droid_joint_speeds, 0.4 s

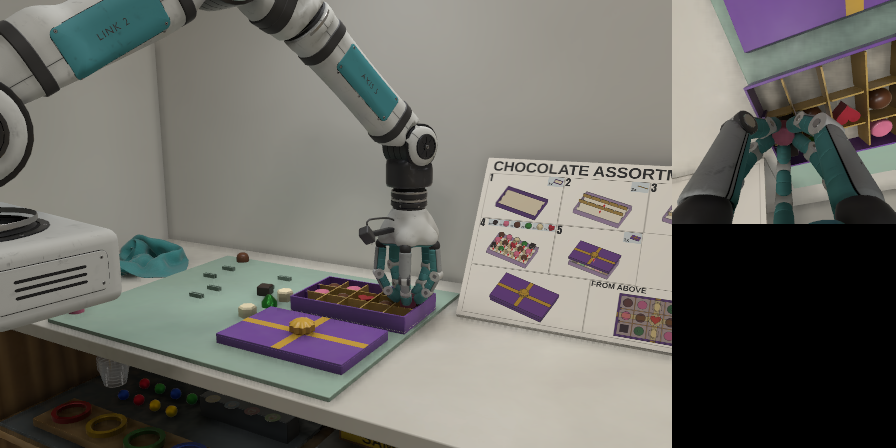R joints 12 52 80 0 48 -41, 674 -135 54, 0 0 -100, 88 47 0, 22, tips 0 -19 146, 18 -6 147, 11 15 147, -11 15 146, -19 -6 147. Torso joints 734. Base. Camera -185 -714 401, 74 64 -21, 65 -76 -1

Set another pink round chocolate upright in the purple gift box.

[0.00, -0.01, 0.01, 0.00, 0.00, 0.00, 0.84, 0.000, -0.020, 0.008, 0.023, -0.005, 0.010, 0.013, 0.023, 0.010, -0.016, 0.017, 0.011, -0.025, -0.008, 0.010, 0.000, 0.000, 0.000, 0.000]
